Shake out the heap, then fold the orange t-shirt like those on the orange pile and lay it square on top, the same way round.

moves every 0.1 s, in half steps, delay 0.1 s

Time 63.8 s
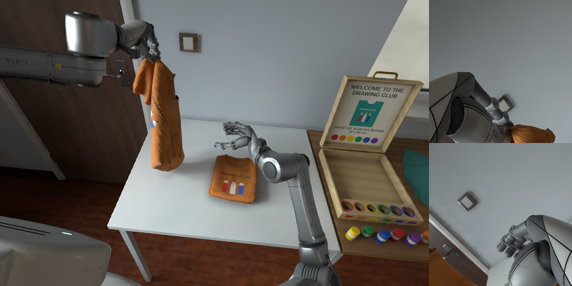C544 R511635402409526533534500594075t511506634i524596635m506596635r489597632e576678301 L457576422518586547470550419000t517459635i525448635m509447636r489448632e358547340

R494496499 L494498499t505464483
Lt505464483
Lt505464483
Lt505464483
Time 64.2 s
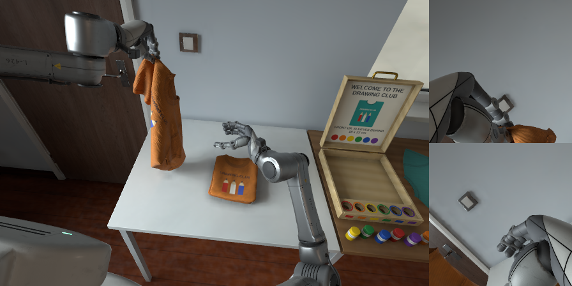C544 R511634402409526533534500594075t511506634i524596635m506596635r489597632e576678301 L457576422518586547470550419000t517459635i525448635m509447636r489448632e358547340

Lt505464483
Lt505464483
Lt505464483
Lt505464483
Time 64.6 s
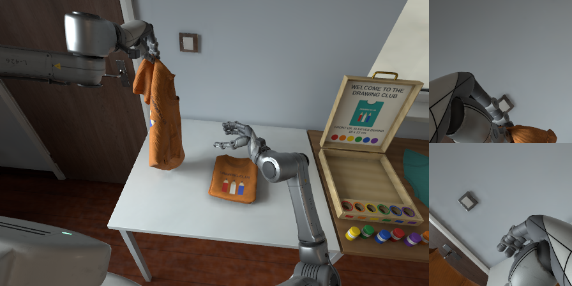C544 R511634402409526533534500594075t511506634i524596635m506596635r489597632e576678301 L457576422518586547470550419000t517459635i525448635m509447636r489448632e358547340

Lt505464483
Lt505464483
Lt505464483
Lt505464483
Lt505464483
Lt505464483
Lt505464483
Lt505464483
Ri500499500m500499500 Lt505464483
R496498500t501504500i500495500m500496500r500497500 L495498497500502500500t505464483
R494500503501498503500t501507500i500492500m500492500r500493500 L495498497500506500500t505464483
R490502506500494504500t502510500i500490500m500490500r500490500 L497498498500512500500t505464483
R486504508500490504500t502510500i500495500m500495500r500490500 L497498498500516500500t505464483
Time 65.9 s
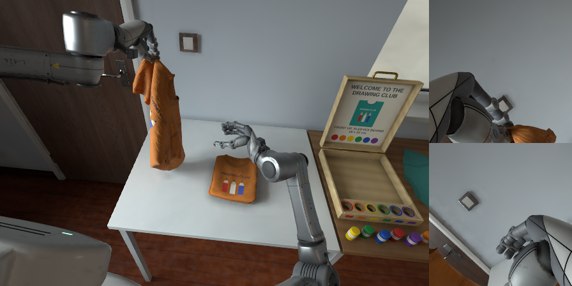C544 R510635403408525531533500595061t512512634i524588635m506589635r489591632e575678302 L457576422519586546467550420000t517459635i525448635m509447636r489448632e356547340

R482504510500488504500t501504500i500495500m500495500r500495500 L496498500500518500500t505464483
R480506514501488505500t500503500m500496500r500496500 L494498499500522500500t505464483
R477506515501486505500t500502500m500499500 L495496497500524500500t505464483
R477506515500486507500t500499500i501500500m501500500r500499499 L495496497501524498500t505464483
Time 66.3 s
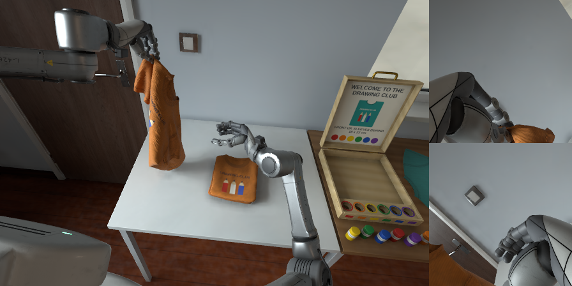C544 R506636406405521523524501597050t513518634i524584635m506584635r489584632e571680306 L457576422526587543455550426000t517459635i525448635m509447636r489448632e352550341

R480506514500486507500t500499500m501500500 L494496499501524498500t505464483
R480508514500486507500t500506500i500497500m500497500 L496498500500524500500t505464483
R480508514500486507500t500502500i500499500m499498500 L497498498500524500500t505464483e497502498
R480506514500486507500t500501500m499500500 L497498498500524500500t505464483
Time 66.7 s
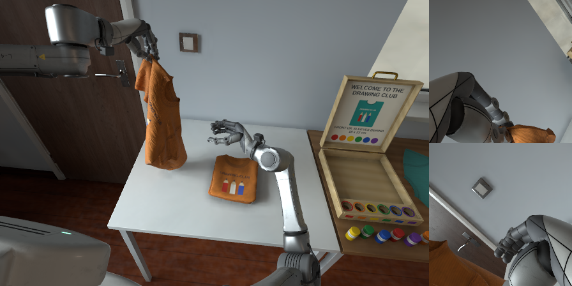C544 R502638409402516513513502599046t514521634i525582635m507583635r489584631e566683311 L457576422533587538443550435000t517459635i525448635m509447636r489448632e349552340

R480506514500486507500m500501500 L497498498500524500500t505464483
R479506516501486505500 L497496498500524500500t505464483
R479508516501488505500 L497498498500524500500t505464483
R479508516500488507500 L498498499500524500500t505464483
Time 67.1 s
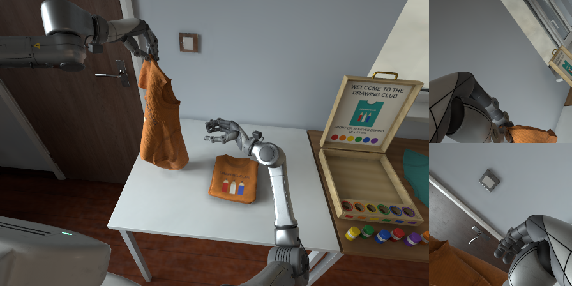C544 R499639412401512504504502600048t513519634i525583635m506583635r489584631e561684314 L456576422538587533434550444000t517459635i525448635m509447636r489448632e348552340

R480508514499486506500 L498500499500522500500t505464483
R480506514500486507500 L498498499500524500500t505464484
R480506514501486505500 L497498498500524500500t505464484
R479508516501486505500 L497498498500524500500t505464484
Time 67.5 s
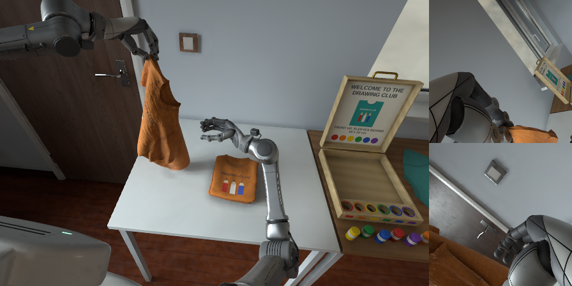C544 R495641415400507494494502600048t513519634i525583635m507583635r489584631e556685320 L456576422543587526426550456000t517459635i525448635m509447636r489448632e346558345

R477506515500486507500 L497498498502524501500t505465484
R480506514500488507500 L498498499500524500500t505465484
R481506512500488504500 L499498497500522500500t505465484
R482504510500488504500 L499498497500520500500t505465484e516526528
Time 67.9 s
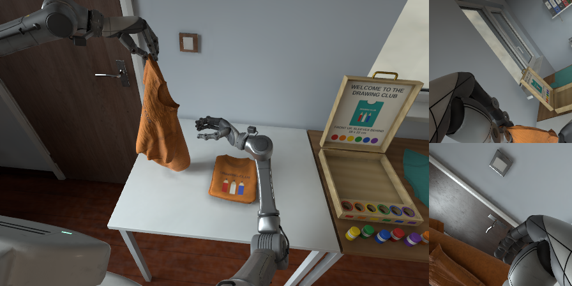C544 R491643418401502483483501599048t513519634i525583635m507583635r489584631e548685326 L456576422547587517419550470000t517459635i526448635m509447636r489448632e347569353

R486504508500490504500 L499498497500516500500t505465484
R491502504501494503500 L499496497500512500500t505465484
R495500501 Lt505465484
L499498497500504500500t505465484
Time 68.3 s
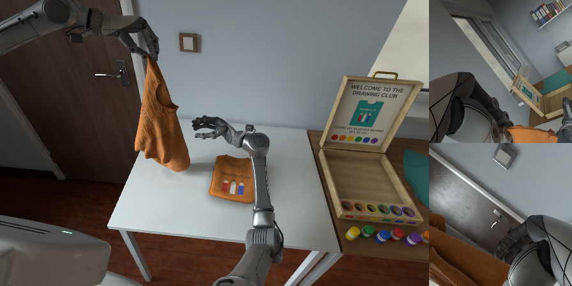C544 R488644419402500478478500598048t513519634i525583635m507583635r489584631e546684329 L456576422548587513416550478000t517459635i526448635m509447636r489448632e348571356

Lt505465484
L499498497500500500500t505465484
Lt505465484
Lt505465484
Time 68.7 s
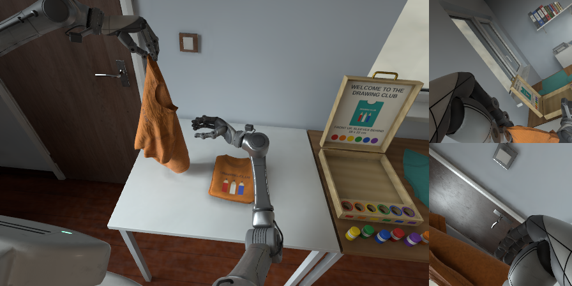C544 R488643420402500478478500598048t513519634i525583635m507583635r489584631e545684329 L456576422548587513416550478000t517459635i526448635m509447636r489448632e348572356

Lt505465484
L500498496t505465484
R502498497 L502498497t505465484
Lt505465484
L502498497t505465484
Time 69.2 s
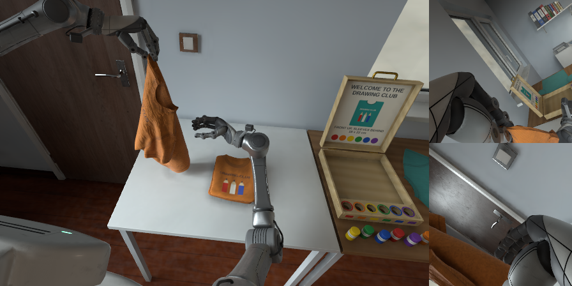C544 R489643419402500478478500598048t513519634i525583635m507583635r489584631e545684329 L456576422548587513416550478000t517459635i526448635m509447636r489448632e348572356

Lt505465484
Lt505465484
Lt505465484
Lt505465484
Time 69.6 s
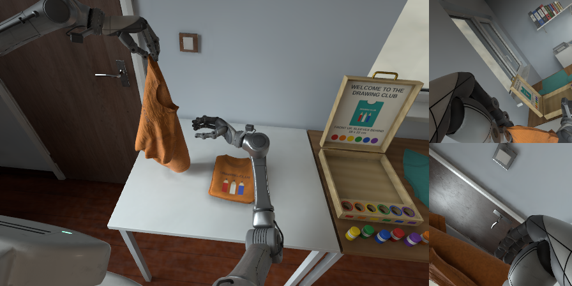C544 R489643419402500478478500598048t513519634i525583635m507583635r489584631e545684329 L457576422548587513416550478000t517459635i526448635m509447636r489448632e349572356

Lt505465484
Lt505465484
Rt500501500i500499500m500499500 Lt505465484
R496498495t501504500i500496500m500496500r500496500 Lt505465484
R492498493t501508500i500492500m500492500r500493500 Lt505465484
R486498492t502510500i500490500m500490500r500490500 Lt505465484
R481498489t500502500i500499500m500499500r500494500 Lt505465484
R476500486t501511498i499494499m500497499r500494500 Lt505465484
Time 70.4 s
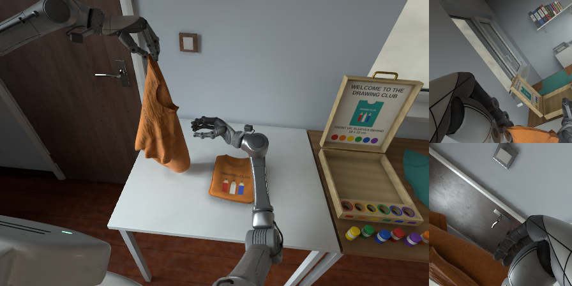C544 R487643419402500478478500598034t515526634i525575635m506576635r489577631e545685328 L457576422548587513416550478000t517459635i526448635m509447636r489448632e349572356

R471500486t500500501i500498500m500498500r500500501 Lt505465484
R470500484t499500500i500499500m500499500r500498500 Lt505465484
R470498484t500509498i500495499m500497500r500499500 Lt505465484
R471498483t500501500i500499500m500499500 Lt505465484
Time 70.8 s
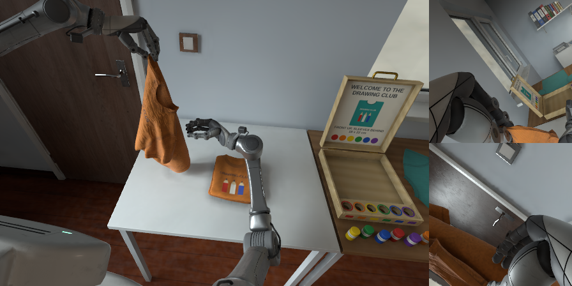C544 R481644416402500478478500598028t515529634i525573635m506574635r489573631e543687327 L457576422548587513416550478000t517459635i526448635m509447636r489448632e349572356

R471498486t500504499i500498500 Lt505465484
R470498487t499495501i500502501 Lt505465484
R468498488m500499501 Lt505465484
R469498489 Lt505465484
